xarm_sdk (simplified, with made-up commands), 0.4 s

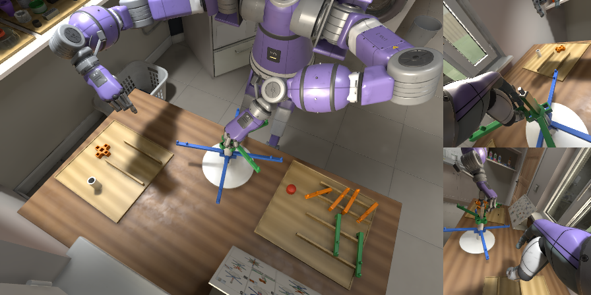R 515 -297 317, -17 20 -97, 46 88 10, 29, tips 15 16 124, 15 77 126, 7 43 74, -10 40 66. L 437 24 228, 0 -9 -100, -88 47 -5, 7, tips 15 -35 124, 24 -57 125, 5 -57 125, -10 -43 56. Base. Camera 841 196 918, -45 -24 -86, -46 89 -1
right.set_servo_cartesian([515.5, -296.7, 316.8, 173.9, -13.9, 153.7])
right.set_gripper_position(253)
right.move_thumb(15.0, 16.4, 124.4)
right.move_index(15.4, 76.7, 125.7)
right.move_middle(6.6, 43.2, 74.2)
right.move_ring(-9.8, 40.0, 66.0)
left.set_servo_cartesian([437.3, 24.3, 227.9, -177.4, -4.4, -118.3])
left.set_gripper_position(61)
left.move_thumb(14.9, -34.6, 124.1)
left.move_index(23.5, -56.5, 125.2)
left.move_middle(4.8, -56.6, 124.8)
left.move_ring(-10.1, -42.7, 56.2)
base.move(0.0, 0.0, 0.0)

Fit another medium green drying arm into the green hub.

right.set_servo_cartesian([515.4, -296.7, 316.7, 173.9, -13.9, 153.7])
right.set_gripper_position(252)
right.move_thumb(14.9, 16.1, 124.5)
right.move_index(15.5, 76.8, 125.7)
right.move_ring(-9.8, 40.7, 65.7)
left.set_servo_cartesian([438.7, 25.1, 220.9, -177.8, -4.1, -118.7])
left.set_gripper_position(0)
left.move_thumb(17.1, -59.7, 114.1)
left.move_index(21.1, -44.3, 120.2)
left.move_middle(5.1, -44.5, 118.7)
left.move_ring(-10.1, -41.9, 56.7)
base.move(-0.2, -0.1, 0.0)
